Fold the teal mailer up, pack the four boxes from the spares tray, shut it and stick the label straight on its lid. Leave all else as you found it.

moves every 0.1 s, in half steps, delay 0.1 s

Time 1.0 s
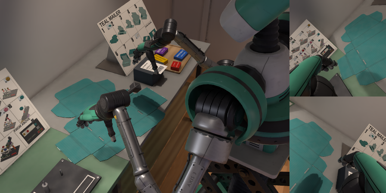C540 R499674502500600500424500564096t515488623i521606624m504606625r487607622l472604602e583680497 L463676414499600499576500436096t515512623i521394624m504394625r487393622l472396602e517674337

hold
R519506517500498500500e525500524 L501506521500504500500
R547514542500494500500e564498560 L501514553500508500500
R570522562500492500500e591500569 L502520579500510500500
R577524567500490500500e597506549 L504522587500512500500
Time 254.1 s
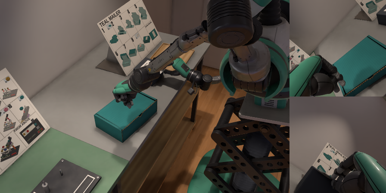C540 R519705544421542545463409520000t515539624i522553626m504553626r487551622l473549609e647700545 L485681452500600500575500434000t515433613i523457622m505463618r490456556l478458551e547573397

hold
R502490499
R504474498
R504442498e505498502
R503410496e504500498
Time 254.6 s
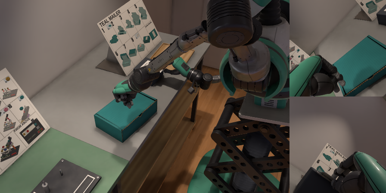C540 R519703544422542545463409520000t515540624i522552625m504552625r488549622l473549609e647700545 L485681452500600500575500434000t515433613i523457622m505463618r490456556l478458551e547573397

R495392503e490504494
R484392508e475508490
R482424509
R491466505
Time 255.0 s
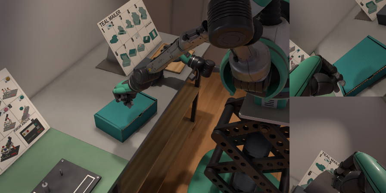C540 R518683544422543545463410521000t515540624i522552625m504552625r488548621l473549609e645701544 L485681452500600500575500434000t515433613i523457622m505463618r490456556l478458551e547573397

hold
hold
hold
B500503500
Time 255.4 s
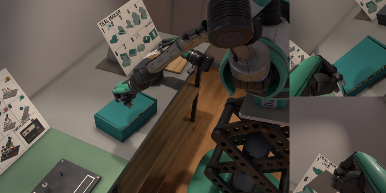C540 R517679545421542545463409521000t515540624i522552625m504552625r488548621l473549609e644701544 L485681452500600500575500434000t515433613i523457622m505463618r490456556l478458551e547573397

B500510500
B499519500
B499528500
B499535500
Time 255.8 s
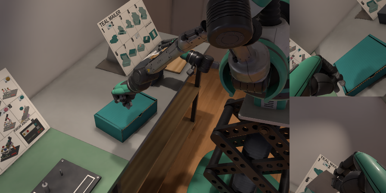C540 R516679542421542545463409521000t515540624i522552625m504552625r488548621l473549609e642701541 L484681449500600499575499434000t515433613i523457622m505463618r490456556l478458551e546573394

B499542500
B498548500
B498553500
B498556500
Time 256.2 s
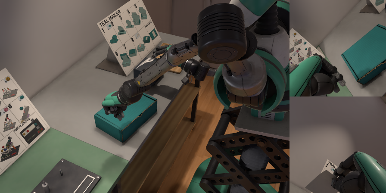C540 R508679526421542545463409521000t515540624i522552625m504552625r488548621l473549609e635701525 L476681434500600499575499434000t515433613i523457622m505463618r490456556l478458551e538573378

B498559500
R500500500 B498560500
B498559500
Rt500506499i499496499 B498556500
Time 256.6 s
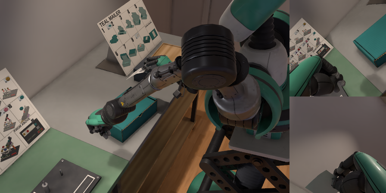C540 R498679504421542545463409521000t515540624i522552625m504552625r488548621l473549609e625701504 L466681412500600500575500434000t515433613i523457622m505463618r490456556l478458551e528573357

B499553500
B499548500
B499542500
B498535500
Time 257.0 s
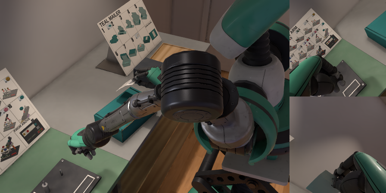C540 R489679484421542545463409520000t515540625i521552626m504552625r488548621l473549609e616701484 L457681392500600500575500434000t515433613i523457622m505463618r490456556l478458551e519573337

B499528500
B499519500
B500510500
hold
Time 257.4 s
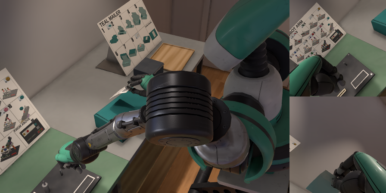C540 R484679473421542545463409520000t515540625i521552626m504552626r488548621l473549609e611701473 L452681380500600500575500434000t515433613i523457622m505463618r490456556l478458551e514573326

hold
hold
hold
hold
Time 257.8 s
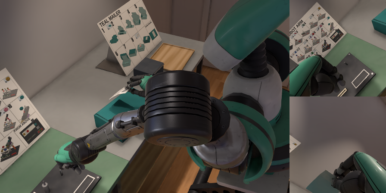C540 R484679473421542545463409521000t515540625i521552626m504552626r488548621l473549609e610701472 L452681381500600500575500434000t515433613i523457622m505463618r490456556l478458551e514573325

hold
hold
hold
hold
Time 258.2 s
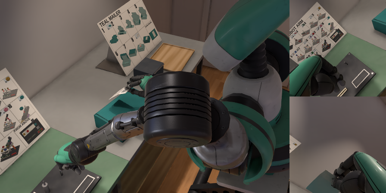C540 R484679473421542545463409521000t515540625i521552626m504552626r488548621l473549609e610701472 L451681380500600500575500434000t515433613i523457622m505463618r490456556l478458551e514573325

L499498498
L496496497
L492494497503502501500
L491494496
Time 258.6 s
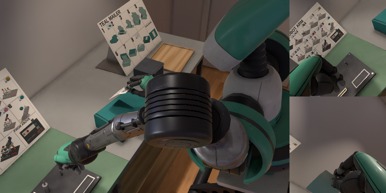C540 R484679473421542545463409521000t515540625i521552626m504552626r488548621l473549609e610701472 L451681380500600500575500434000t515433613i523457622m505463618r490456556l478458551e514574324

L487494493503502501500
L485492492502502504500e502528459
L482490491504504503500e501538450
L479490490504504503500e500546446
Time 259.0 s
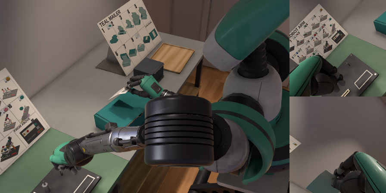C540 R484679473421542545463409521000t515540625i521552626m504552626r488548621l473549609e610701472 L448679379499600502574502432000t515433613i523457622m505463618r490456556l478458551e514578317

L477492489504504503500e499552445
L476494488504504503500e497560445
L474496489504504503500e497570445
L473500491502504504500e493580447
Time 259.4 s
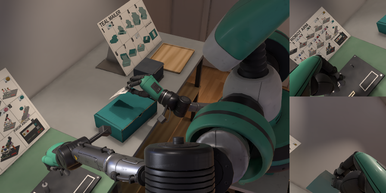C540 R484679473421542545463409521000t515540625i521552626m504552626r488548621l473549609e610701472 L444678377497600505572505430000t515433613i523457622m505463618r490456556l478458551e514589306

L471504492503504505500e492588453
L470506495e489594461
L470510499502504504500e484602472
L469514505502504504500e483610480
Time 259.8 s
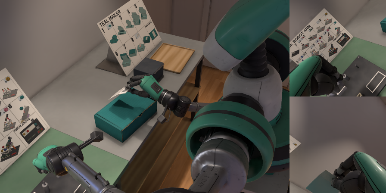C540 R484679473421542545463409521000t515540625i521552626m504552626r488548621l473549609e610701472 L438678375495600507570508429000t515433613i523457622m505463618r490456556l478458551e512607296

Rt499506498i499495498 L468518512501504502500e479612490
L471520522500504500500e476616506
L474522529500504500500e472614519
L476522541500506500500e471608531
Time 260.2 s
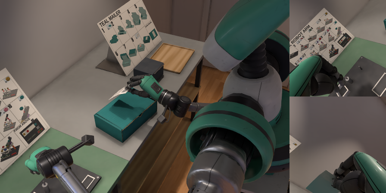C540 R484679473421542545463409521000t515540625i521552626m504552626r488548621l473549609e610701472 L431682377494600508568510427000t515433613i523457622m505463618r490456556l478458551e508630294

L478520549499506498500e465602547
L485522559498508496500e464600561
L488518569496508497500e464590570
L493514575496508497500e466580578
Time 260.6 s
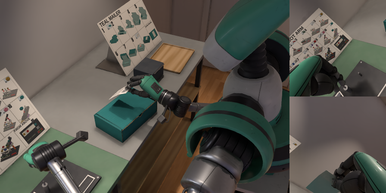C540 R484679473421542545463409521000t514540625i520552626m504552626r488548621l473549609e610701472 L427686386496600508565508424000t515433613i523457622m505463618r490456556l478458551e500652303

L499510581496510497500e466570587
L503500586496512497500e469558594
L511496588494512496500e472548599
L517492590494512496500e475538600
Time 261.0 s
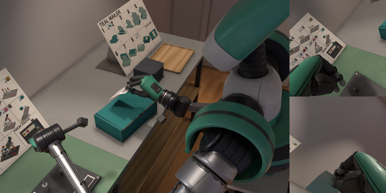C540 R484679473421542545463409521000t514540625i520552626m504552626r488548621l473549609e610701472 L426689403500600506559505419000t515433613i523457622m505463618r490456556l478458551e493667321

L521486590492512497500e478528599
L524482587492512497500e482518597
L528478582492514497500e486512592
L532476576493514499500e492506585
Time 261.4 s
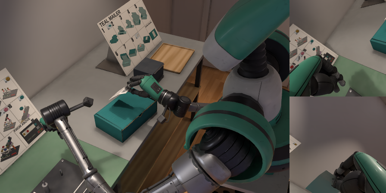C540 R484679473421542545463409521000t514540625i520552626m504552626r488548621l473549609e610701472 L430686421503600500552499415000t515433613i523457622m505463618r490456556l478458551e489673342

L533474569493512499500e494502577
L531474561493510499500e497498569
L529478553493510499500e500496561
L527478545496508500500e501494551
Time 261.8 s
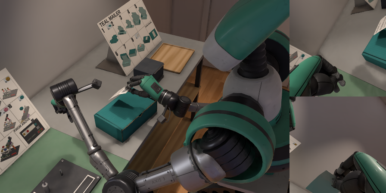C540 R484679473421542545463409521000t514540625i520552626m504552626r488548621l473549609e610701472 L436682435504600494544493411000t515433613i523457622m505463618r490456556l478458551e487674358

L524482535496506500500e503494541
L519486524496506500500e503496532
L512488519
L505494511
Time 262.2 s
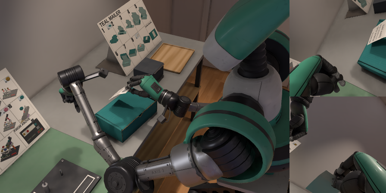C540 R484679473421542545463409521000t514540625i520552626m504552626r488548621l473549609e610701472 L441678443504599491539490409000t515433613i523457622m505463618r490456556l478458551e487673367

hold
L502500499
hold
hold
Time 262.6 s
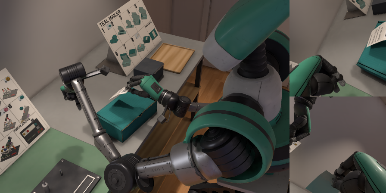C540 R484679473421542545463409521000t514540625i520552626m504552626r488548621l473549609e610701472 L442677444504599490539490408000t515433613i523457622m505463618r490456556l478458551e487672369

R500502500500514500500 L519514524
R501504497500526500500 L535528547500502500500
R500504496500522500500 L545536558e510508515
L542532552e505504509
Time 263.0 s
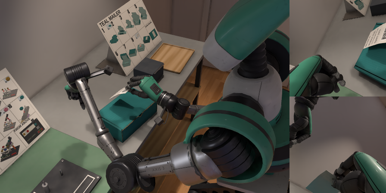C540 R484680473426542552465409524000t514540625i520552626m504552626r488548621l473549609e608702468 L446680449504599490538489408000t515433613i523457622m505463618r490456556l478458551e489674371

L528520533
hold
L501500502
hold
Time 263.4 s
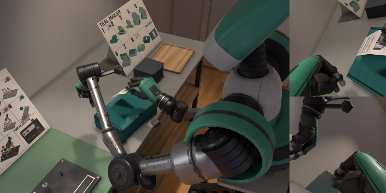C540 R484680473428542555466409525000t514540625i520552626m504552626r488548621l473549609e607703466 L451685456504599490538489408000t515433613i523457622m505463618r490456556l478458551e489674372

hold
hold
R499516503502502499500
R499534503504504498500
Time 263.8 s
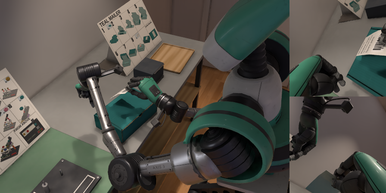C540 R484680473428542555466409525000t514540625i520552626m504552626r488548621l473549609e607703466 L451685456504599490538489408000t515433613i523457622m505463618r490456556l478458551e490674372

R500544500t500507498m500499500
R504546498 L505500504
R512546492504500503500 L528510533e493490504
R520546486505500506500 L554522567e488478511
